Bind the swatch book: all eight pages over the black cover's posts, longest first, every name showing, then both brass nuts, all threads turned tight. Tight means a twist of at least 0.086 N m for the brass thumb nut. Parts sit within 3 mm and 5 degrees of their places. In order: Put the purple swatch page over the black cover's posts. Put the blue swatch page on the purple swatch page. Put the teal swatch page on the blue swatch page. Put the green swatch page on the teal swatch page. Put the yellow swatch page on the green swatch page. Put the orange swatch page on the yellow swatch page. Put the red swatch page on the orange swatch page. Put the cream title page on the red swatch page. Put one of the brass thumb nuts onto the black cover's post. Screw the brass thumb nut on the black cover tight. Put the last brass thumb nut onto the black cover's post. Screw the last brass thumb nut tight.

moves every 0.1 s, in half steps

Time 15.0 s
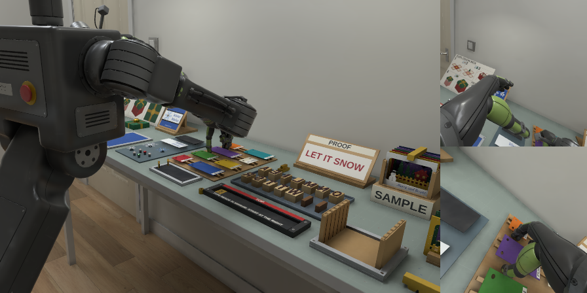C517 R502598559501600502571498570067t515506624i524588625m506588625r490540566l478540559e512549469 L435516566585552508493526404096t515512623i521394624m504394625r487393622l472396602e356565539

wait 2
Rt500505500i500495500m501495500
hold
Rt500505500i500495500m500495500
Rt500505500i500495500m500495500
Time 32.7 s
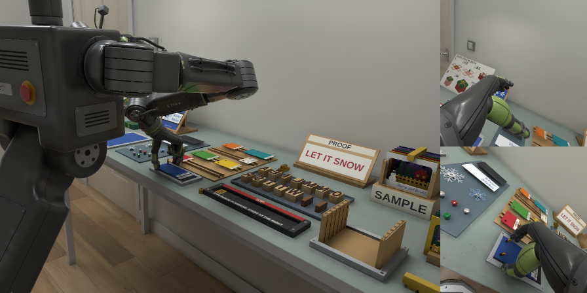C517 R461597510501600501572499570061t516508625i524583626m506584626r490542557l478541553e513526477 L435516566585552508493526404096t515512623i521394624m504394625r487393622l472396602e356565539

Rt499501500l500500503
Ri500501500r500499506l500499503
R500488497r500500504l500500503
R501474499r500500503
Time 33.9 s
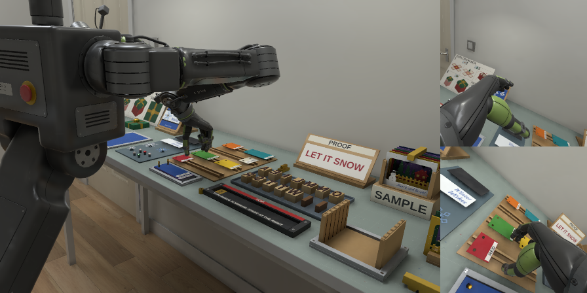C517 R483589524501600501572499570061t515508625i524585626m507585626r490540566l479540559e525515463 L435516566585552508493526404096t515512623i521394624m504394625r487393622l472396602e356565539

R591498553
R591498553
R591498553
R589500555
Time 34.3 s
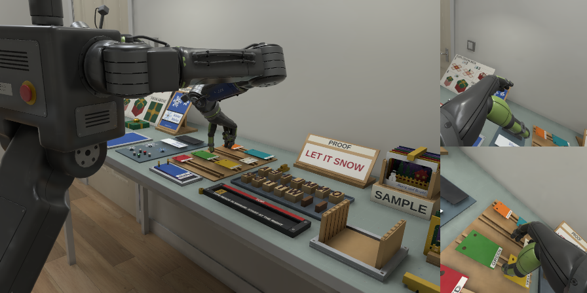C517 R506589537501600501572499570061t515508625i524585626m507585626r490540566l479539559e527515458 L435516566585552508493526404096t515512623i521394624m504394625r487393622l472396602e356565539

R589500555
R588500553501500499500
R584498549
R577498545
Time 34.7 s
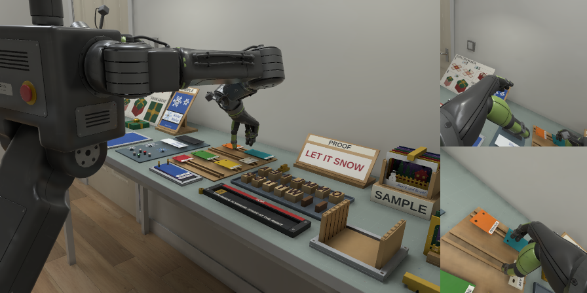C517 R526589549501600501572499570061t515508625i524585626m507585626r490540566l479539559e526516460 L435516566585552508493526404096t515512623i521394624m504394625r487393622l472396602e356565539

R558506535
R534514522
R514516511
R506516503
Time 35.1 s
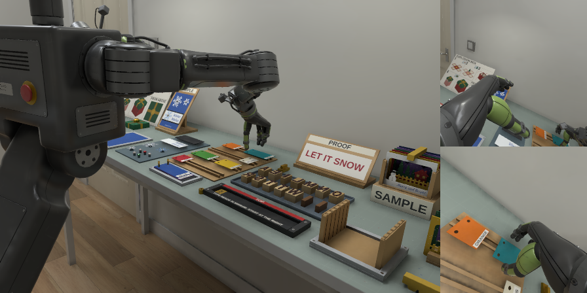C517 R535592555501600501572499570061t515508625i524585626m507585626r490540566l479539559e524519464 L435516566585552508493526404096t515512623i521394624m504394625r487393622l472396602e356565539

R500512500
R499508499
R497504497
hold
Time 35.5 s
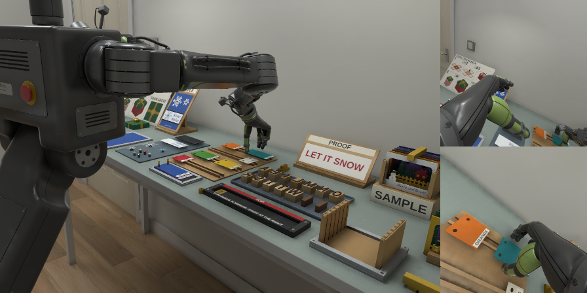C517 R535595555501600501572498570061t515508625i524585626m507585626r490540566l479539559e524520464 L435516566585552508493526404096t515512623i521394624m504394625r487393622l472396602e356565539

hold
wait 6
R500500500
R500504500
R500508500
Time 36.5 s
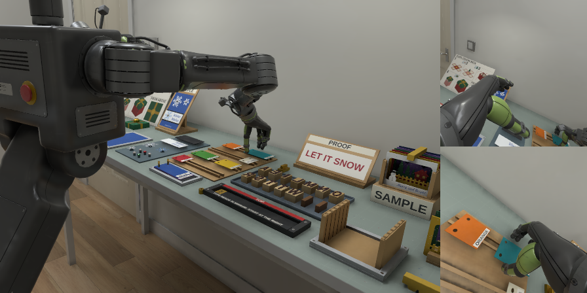C517 R535595555501600501572498570061t515508625i524585626m507585626r490540566l479539559e524521465 L435516566585552508493526404096t515512623i521394624m504394625r487393622l472396602e356565539

R501508499
R501508499
R499506499
R499506499
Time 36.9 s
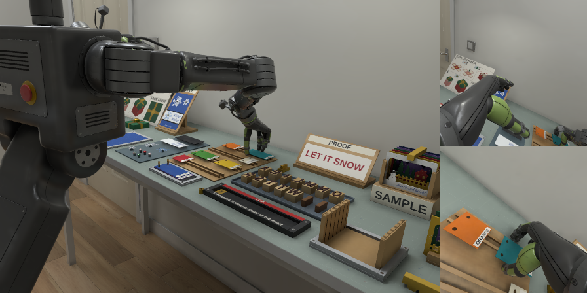C517 R535597555501600501572498570061t515508625i524585626m507585626r490540566l479539559e523522465 L435516566585552508493526404096t515512623i521394624m504394625r487393622l472396602e356565539

R499504499
R499504499
hold
R499502496
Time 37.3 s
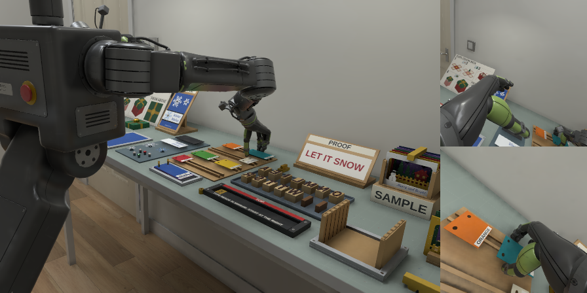C517 R535599555501600501572498570061t515508625i524585626m507585626r490540566l479539559e523523465 L435516566585552508493526404096t515512623i521394624m504394625r487393622l472396602e356565539

R499498499
hold
hold
R500498497
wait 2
R497496497
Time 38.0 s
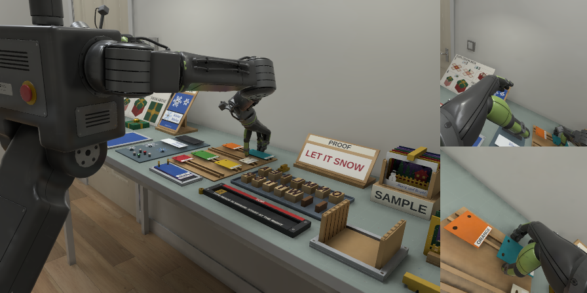C517 R535599555501600501572498570061t515509625i524585626m507585626r490540566l479539559e523523465 L435516566585552508493526404096t515512623i521394624m504394625r487393622l472396602e356565539

hold
R497496497
hold
R500496497
hold
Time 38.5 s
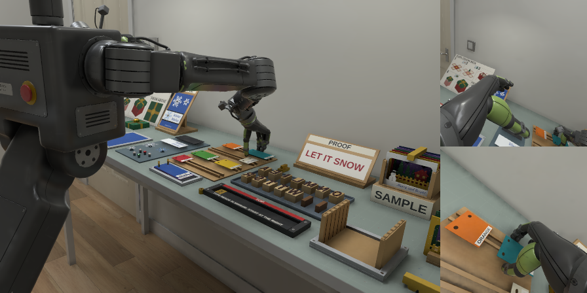C517 R535598555501600501572498570061t515509625i524585626m507585626r490540566l479539559e523523465 L435516566585552508493526404096t515512623i521394624m504394625r487393622l472396602e356565539

Rt500505500i500496500m500495500
hold
Ri500496500m500495500
Rt500499500i500495500
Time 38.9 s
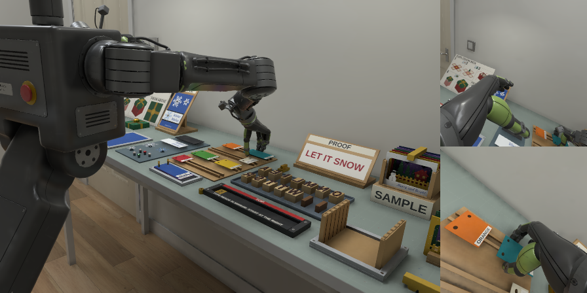C517 R535598555501600501572498570054t515512625i524581626m507581626r490540566l479539559e523523465 L435516566585552508493526404096t515512623i521394624m504394625r487393622l472396602e356565539

Ri500495500m500500499
Rt500502500i499500500m500498500
Rt501509499i499500499m500497499r500500498l500500499
Rt501510499i500499499m500496499r500500497l501500497
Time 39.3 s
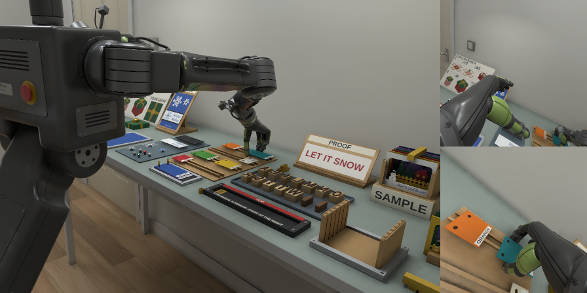C517 R535598555501600501572498570054t515511624i523580626m506580625r490540566l479539559e523523465 L435516566585552508493526404096t515512623i521394624m504394625r487393622l472396602e356565539

Ri500497499m500496499
Rt500507500i500495500m500495499r500500497
Rr500500497l500500498
Ri500496500l500500498
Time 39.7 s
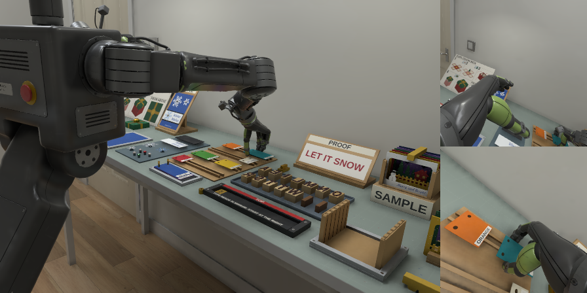C517 R535598555501600501572498570052t515512624i524579625m507579625r490540562l479539556e523523465 L435516566585552508493526404096t515512623i521394624m504394625r487393622l472396602e356565539

Ri500497500r500500497l500500498
R499496499
R499484499r500501498l500501498
R496470496503498500500
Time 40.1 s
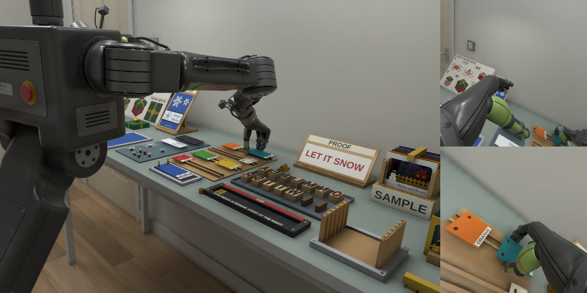C517 R535596555501600501571498570052t515512625i524580625m507579625r490541559l478540553e523522465 L435516566585552508493526404096t515512623i521394624m504394625r487393622l472396602e356565539

R484456487
R466454478500500500500r500501499l500501499
R439470462
R418488450
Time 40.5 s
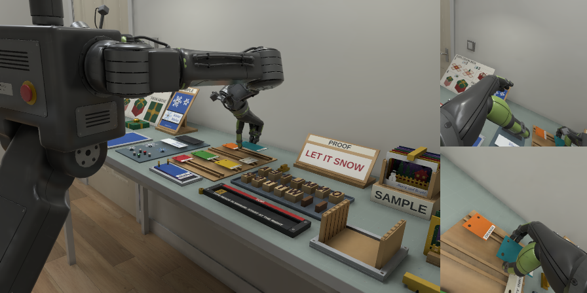C517 R525589549501600502571498570052t515512625i524580625m507579625r490542558l478541552e526517460 L435516566585552508493526404096t515512623i521394624m504394625r487393622l472396602e356565539

R409498444
R408500443
R411500443
R409500444
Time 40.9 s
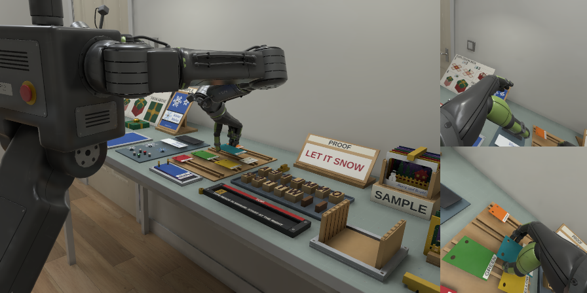C517 R506589537501600503571497570052t515512625i524580625m507579625r490542558l478541552e528516457 L435516566585552508493526404096t515512623i521394624m504394625r487393622l472396602e356565539

R408500443
R406500444
R408498445
R408500443e479506535
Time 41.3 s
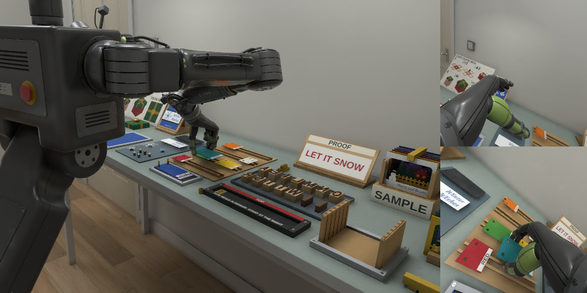C517 R486589525501600503571497570052t515512625i524580625m507579625r490542558l478541552e526517461 L435516566585552508493526404096t515512623i521394624m504394625r487393622l472396602e356565539

R409500444e471508544
R411498445
R418498450
R429500455
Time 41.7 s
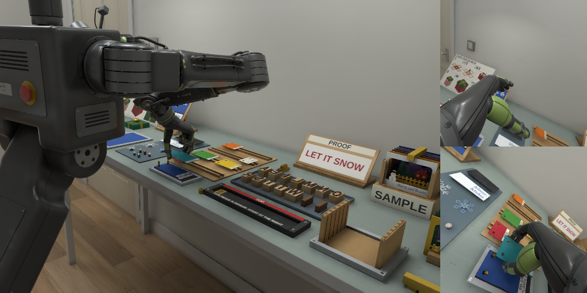C517 R467589514501600503571497570052t515512625i524579625m507579625r490542558l478541552e519520471 L435516566585552508493526404096t515512623i521394624m504394625r487393622l472396602e356565539

R447500465
R465502476e476500527
R482506487e479488521
R491510494e490488513
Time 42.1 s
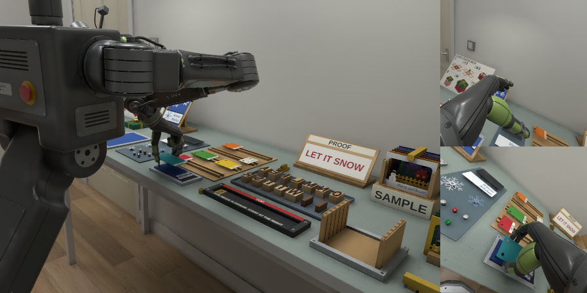C517 R461591510501600502571498570052t515512625i524579625m507579625r490542558l478541552e513521477 L434516566585552508493526404096t515512623i521394624m504394625r487393622l472396602e356565539

R499510496e496496504
R500506497
Rt499508499r500501499
hold
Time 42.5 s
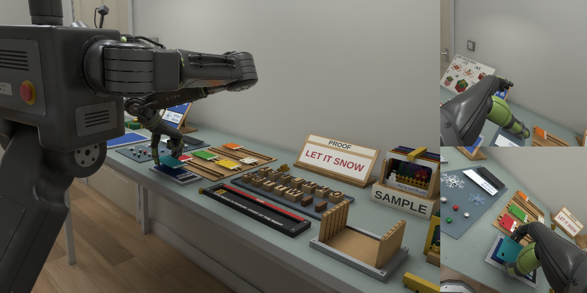C517 R460592510501600502571498570052t515512624i524579625m507579625r490542557l478541552e513521478 L435516566585552508493526404096t515512623i521394624m504394625r487393622l472396602e356565539

hold
R501500499
hold
hold
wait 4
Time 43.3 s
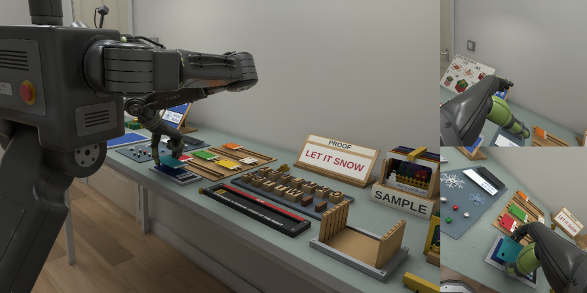C517 R460592510501600502571498570052t514512624i524579625m507579625r490542557l478541552e513521478 L434516566585552508493526404096t515512623i521394624m504394625r487393622l472396602e356565539

R499502499500502500500
R500504500
R500504500
R500504497
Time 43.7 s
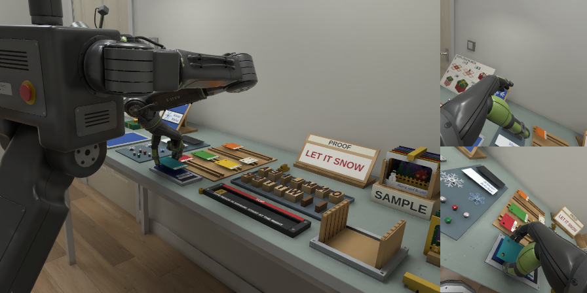C517 R460594510501600502572498570052t514512624i524579625m507579625r490542557l478541552e512521478 L434516566585552508493526404096t515512623i521394624m504394625r487393622l472396602e356565539

R500506497t501508500
R500508497
R500508497
R500508497
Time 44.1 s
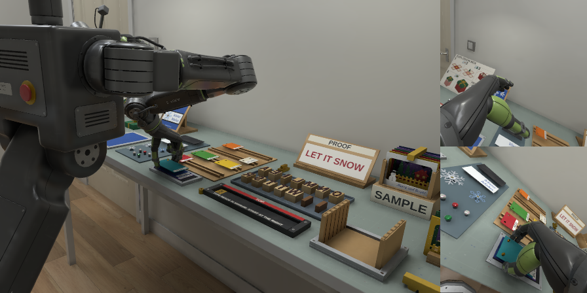C517 R460596510501600502572498570052t515512625i524579625m507579625r490542557l478541552e512523478 L434516566585552508493526404096t515512623i521394624m504394625r487393622l472396602e356565539

R500508497
R499506499
hold
hold
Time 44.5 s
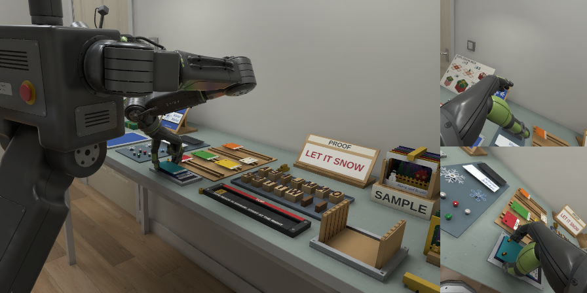C517 R460597510501600502572498570052t515512625i524579625m507579625r490542557l478541552e512524479 L435516566585552508493526404096t515512623i521394624m504394625r487393622l472396602e356565539

hold
Rt501504500i500499500m500498500
Rt499500500i500499500m500499500
Rt500498500i500502500m500502500
Rt500496500i500504500m500504500
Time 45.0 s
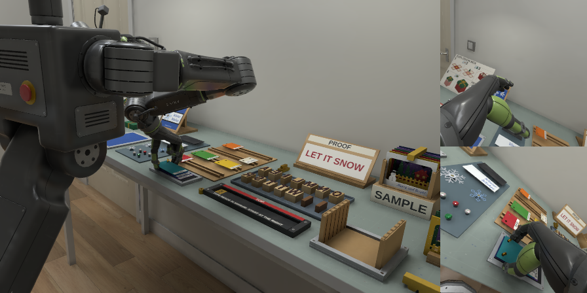C517 R460597510501600502572498570056t515510625i524581625m507581625r490542557l478541552e512524479 L435516566585552508493526404096t515512623i521394624m504394625r487393622l472396602e356565539

Ri500504500
Rt500499500i500503500m500503500r500499502l500499501
Ri500502500r500499504l500500503
Rl500500504
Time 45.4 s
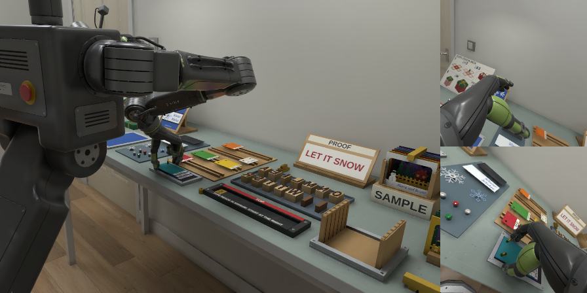C517 R460597510501600502572498570061t515508625i524584625m507584625r490541560l478541554e512524479 L434516566585552508493526404096t515512623i521394624m504394625r487393622l472396602e356565539

R501492499l500499503
R501480499r500500502
R504466501l500500502
R510456510r500500502l501500502
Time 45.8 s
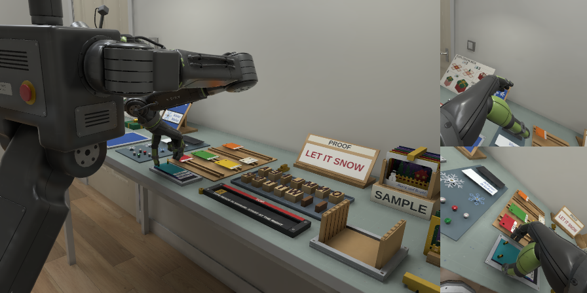C517 R461593511501600502572498570061t515509625i524585625m507584625r490541562l478540556e512521478 L434516566585552508493526404096t515512623i521394624m504394625r487393622l472396602e356565539

R523462528r500500502
R540482554
R554498573r500500502l500500501
R560502579l500499501
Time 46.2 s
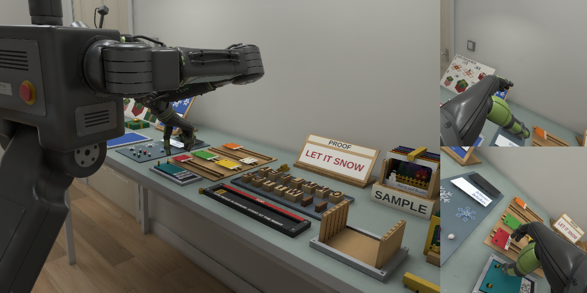C517 R468589521501600502572498570061t515509625i524585625m507584625r490541564l479540558e516516475 L434516566585552508493526404096t515512623i521394624m504394625r487393622l472396602e356565539

R560502579r500499501
R560500579r500499501
R554500573
R547502563
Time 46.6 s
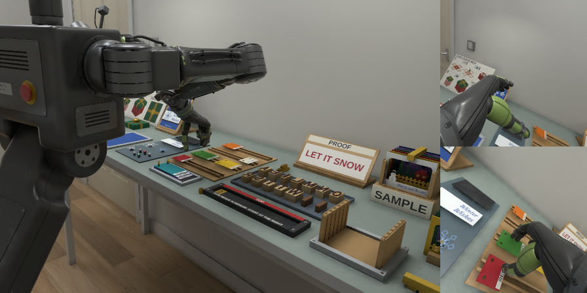C517 R481589539501600501572499570061t515509625i524585625m507584625r490540566l478539559e517515473 L435516566585552508493526404096t515512623i521394624m504394625r487393622l472396602e356565539

R534508545
R520516525
R510518510
R503514503
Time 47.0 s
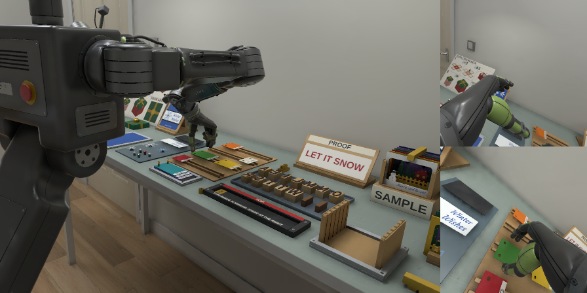C517 R486593546501600501572498570061t515509625i524585625m507584625r490540566l478539559e516517474 L435516566585552508493526404096t515512623i521394624m504394625r487393622l472396602e356565539

R500510500
R500508497
R500504497
hold
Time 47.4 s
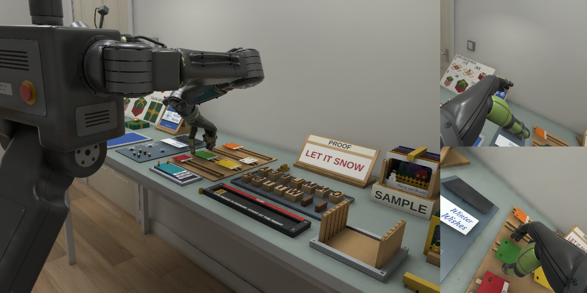C517 R486595546501600502572498570061t515509625i524585625m507584625r490540566l478539559e516518474 L435516566585552508493526404096t515512623i521394624m504394625r487393622l472396602e356565539

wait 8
R501500499
R501506499500498500500
R500510500
R500510500
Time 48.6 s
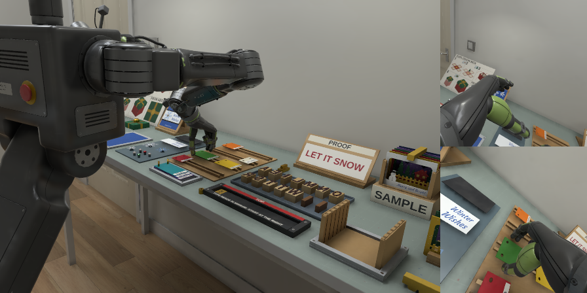C517 R486596546501600502571498570061t515509625i524585625m507584625r490540566l478539559e516519475 L435516566585552508493526404096t515512623i521394624m504394625r487393622l472396602e356565539

R501508499
R501506499
R500504497
R500504497
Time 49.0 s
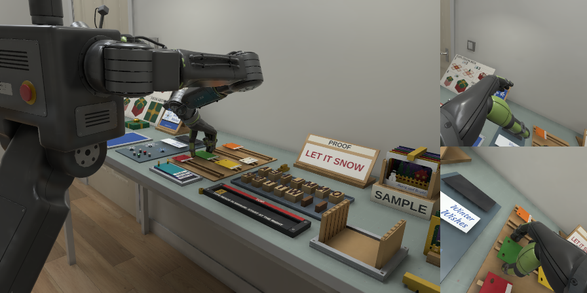C517 R487598546501600502571498570061t515509625i524585625m507584625r490540566l478539559e516520475 L435516566585552508493526404096t515512623i521394624m504394625r487393622l472396602e356565539

R500504497
hold
R500502497
R500498497
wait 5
R499496499
Rt501500499
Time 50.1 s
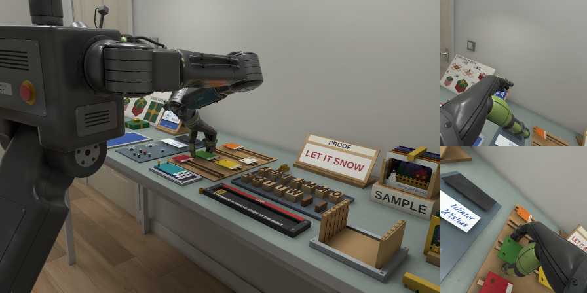C517 R486598546501600502571498570061t515509625i524585625m507584625r490540566l478539559e516520475 L435516566585552508493526404096t515512623i521394624m504394625r487393622l472396602e356565539

R500496500t501500500
hold
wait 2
Rt500505500i500495500m500495500
Rt500504500
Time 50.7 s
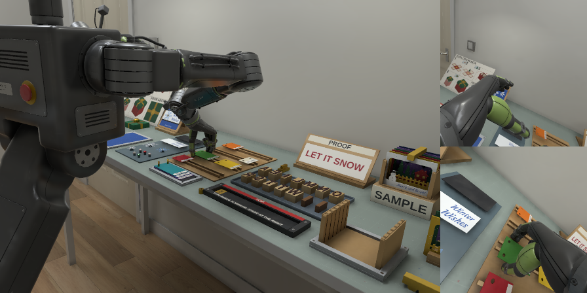C517 R487598547501600502571498570059t515510625i524584625m507583625r490540566l478539559e516520475 L435516566585552508493526404096t515512623i521394624m504394625r487393622l472396602e356565539

Rt500504500i500495500m500495500
Rt499499500i500495500m500498500
Rt500501500i500499500m500499500
Rt500506500i499499500m500498500r500500499
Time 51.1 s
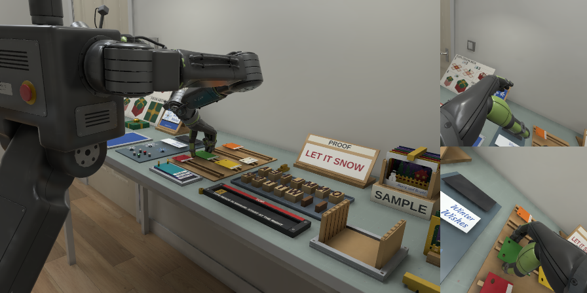C517 R487598547501600502571498570054t515510625i524579626m507580625r490540566l478539559e516520475 L435516566585552508493526404096t515512623i521394624m504394625r487393622l472396602e356565539

Rt501509499i499499499m500497499r500500497l501500497
Ri500497499m500496499
Ri500496500m500495499r500500497
Rr500500497l500500498
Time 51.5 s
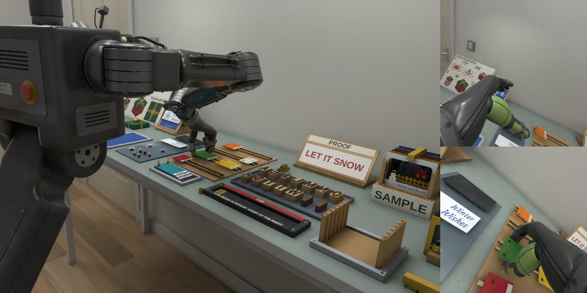C517 R487598547501600502571498570052t516512624i524580625m507579625r490540562l479539556e516520475 L435516566585552508493526404096t515512623i521394624m504394625r487393622l472396602e356565539

Rl500500498
R500496497t500508500r500500497l500501498
R500482497
R497468494
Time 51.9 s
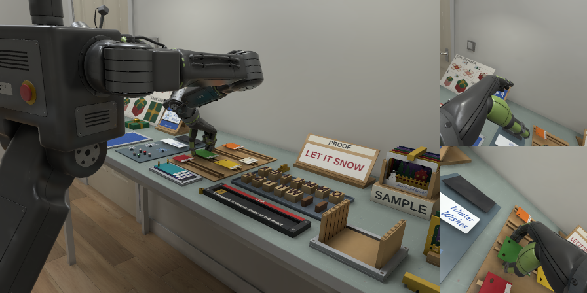C517 R486596546501600502571498570052t516512625i524580626m507579625r491540559l479540554e516520475 L435516566585552508493526404096t515512623i521394624m504394625r487393622l472396602e356565539

R487458479r499501499l500501498
R473456462
R454470438500502500500
R440488418r500501499
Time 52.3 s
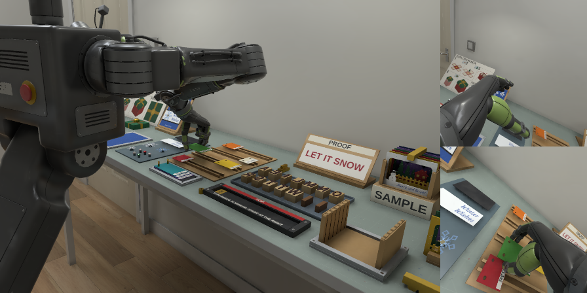C517 R479589537501600502572498570052t516512625i524580626m507579625r490541558l478541552e517515473 L435516566585552508493526404096t515512623i521394624m504394625r487393622l472396602e356565539

R434498410
R434500410
R440500415
R446500424
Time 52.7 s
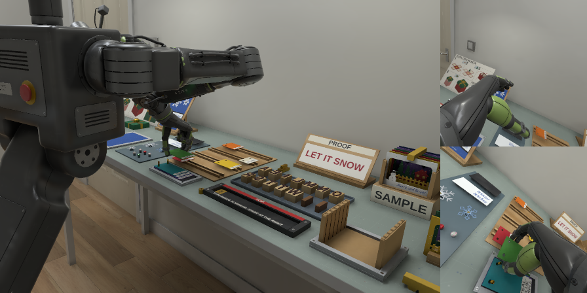C517 R466589518501600502572498570052t516512625i524580626m507579625r490542558l478541552e516517475 L434516566585552508493526404096t515512623i521394624m504394625r487393622l472396602e356565539

R457500441
R470502459
R484508476
R493510487
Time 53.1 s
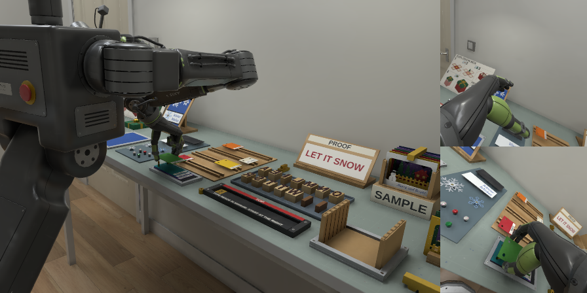C517 R460590511501600502572498570052t516512625i524580626m507579625r490542558l478541552e513520478 L434516566585552508493526404096t515512623i521394624m504394625r487393622l472396602e356565539

R497510494
R500508497
hold
hold
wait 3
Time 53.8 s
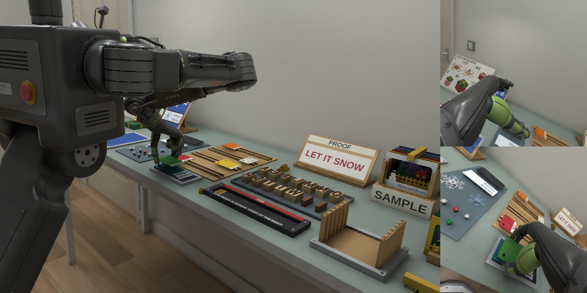C517 R460592511501600502572498570052t516512625i524580626m507579625r490542558l478541552e512521478 L434516566585552508493526404096t515512623i521394624m504394625r487393622l472396602e356565539

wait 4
R499500499
R499500499500498500500
R499502499500496500500
R501504499
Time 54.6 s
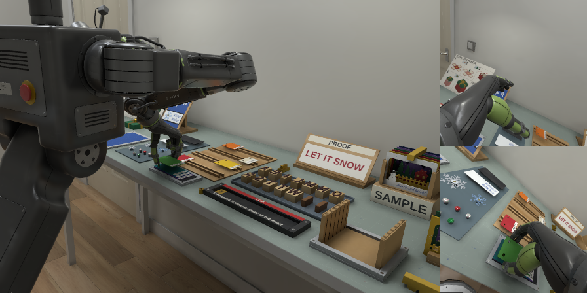C517 R460592511501600502571498571052t516512625i524580626m507579625r490542558l478541552e512521478 L434516566585552508493526404096t515512623i521394624m504394625r487393622l472396602e356565539

R501506499
R500504497
R499504499
R499506499
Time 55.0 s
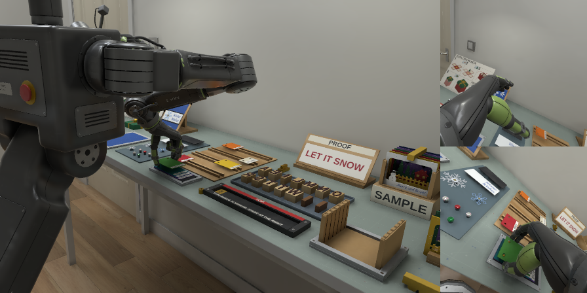C517 R460594511501600502571498571052t516512625i524580626m507579625r490542558l478541552e512522478 L435516566585552508493526404096t515512623i521394624m504394625r487393622l472396602e356565539

R500508497
R500508497
R500508497
R500508497
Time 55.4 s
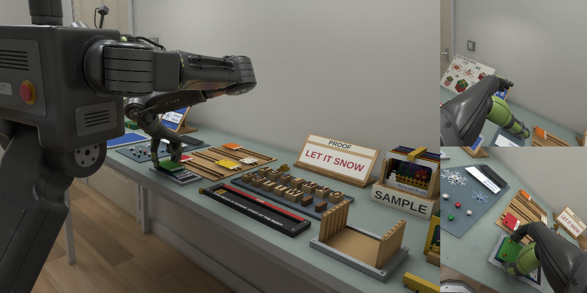C517 R460596511501600502571498571052t516512625i524580626m507579625r490542558l478541552e512523479 L434516566585552508493526404096t515512623i521394624m504394625r487393622l472396602e356565539

R501506499
hold
R500500497
hold
hold
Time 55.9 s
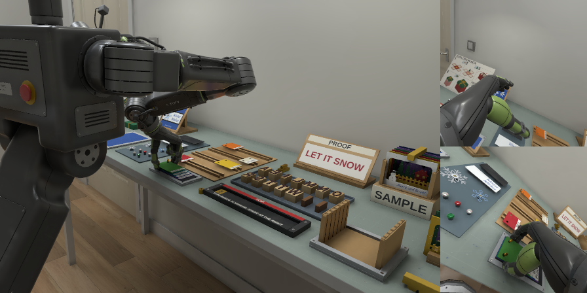C517 R460597511501600502571498571052t516512625i524580626m507579625r490542558l478541552e512524479 L434516566585552508493526404096t515512623i521394624m504394625r487393622l472396602e356565539

Rt500504500i500498500m500498500
Rt500499500i500499500m500499500
Rt500498500i500502500m500502500
Rt500496500i500505500m500504500
